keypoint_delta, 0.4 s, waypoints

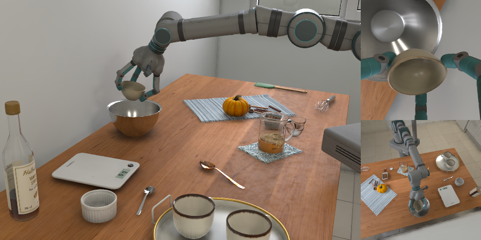R -162 465 1511, -48 84 24, -75 -54 38, 79, tips 0 -54 179, 40 24 179, -40 24 178. Camera 636, 1 36 93, 100 -3 0

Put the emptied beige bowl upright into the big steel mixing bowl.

R493524502490492506512508495t500516497i479488493m521488493
